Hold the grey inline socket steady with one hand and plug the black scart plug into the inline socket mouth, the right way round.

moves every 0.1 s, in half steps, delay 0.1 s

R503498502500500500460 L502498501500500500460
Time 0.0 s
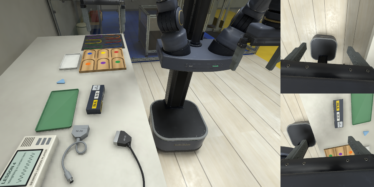C540 R470544388500600500400500496110e510471455 L589559352500600500400500496110e633481414

R503502499500498500460 L496502502499502502460
R502508492498494499460 L489508503497506501460
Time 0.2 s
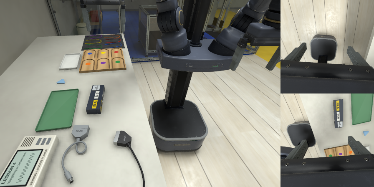C540 R470544388500600500400500496110e510471455 L589559352500600500400500496110e633481414

R503522479496486500500 L474516505495512501500
R503534467494478499467 L456526504490520501464
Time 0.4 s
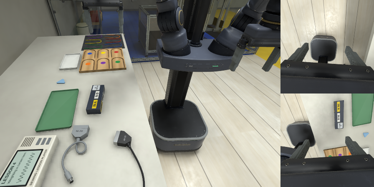C540 R470545387500600499400500493089e510471454 L587560352500600499400500499091e633481414

R505550452492468498500 L437540505487528502500
R506564439489460498500 L420550506485536503500
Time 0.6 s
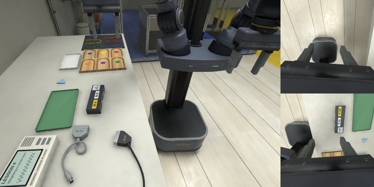C540 R470550382501600497401501483063e508472451 L581564352499600495400499508063e630482413

R509574426488454497500 L405558507481542505500
R510580420487450495500 L395562508480546507500
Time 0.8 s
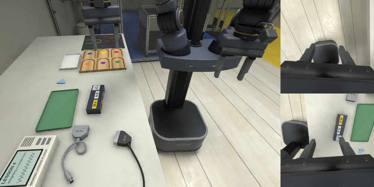C540 R471557375503600494405501468063e506474446 L572570352497599490402499521063e626484412

R510586416488446493500 L387566510479548508500
R508588415488446493500 L386568509480550511500
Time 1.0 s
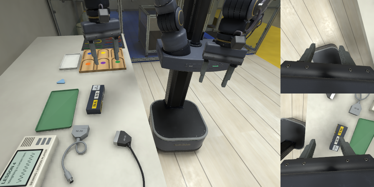C540 R472566366507599491413501450063e502477439 L560577353492598483408499538063e621486410

R509588417488448493500 L387566510480550514500
R511586418487446490500 L389566511482548515500
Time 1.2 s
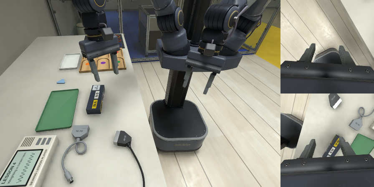C540 R472576357512599489425502434063e497483430 L548585354485596479416499555063e614491408

R512586417490446489500 L385566514483548518500
R511586418490446489500 L385566511484548519500
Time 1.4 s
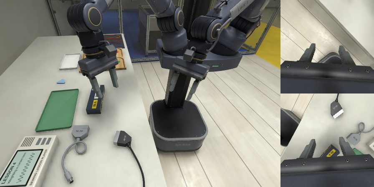C540 R474586348519598488440502420063e492491422 L535592355476594476427499569063e609496406

R511580425492450490500 L392560511485546517500
R510574432493454489500 L402556512488542516500
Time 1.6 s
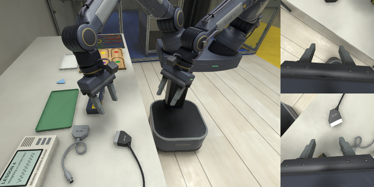C540 R475595339525596489457501410063e488501413 L523599356466591476441499581063e604503403

R507558444493462491500 L419544511491534516500
R506548455497470494500 L435536508492528514500
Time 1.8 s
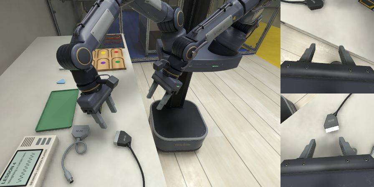C540 R475603332530595492472501404063e486513406 L513605358458588479453499588063e600511400

R506530471498480496500 L458522505495520509500
R505518484497488498500 L476512505497512505500
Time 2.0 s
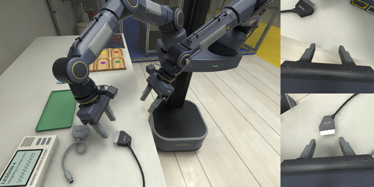C540 R476607327533594495481501402063e485523400 L506609358452586481462499592063e597518397

R503506495498494499500 L491504504
R503500499
